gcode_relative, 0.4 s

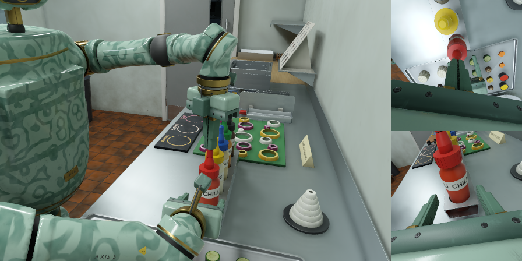R 553 -76 985, 0 95 -31, 100 0 -1, 72. L 553 -19 1105, 0 0 -100, 87 -50 0, 1. Base. Camera 666 -598 1387, -23 89 -39, 97 26 2

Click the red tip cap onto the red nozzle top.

T2 G91 G1 X-0.4 Y-0.2 Z-11.0 A0.0 B0.0 C0.0 S5.7
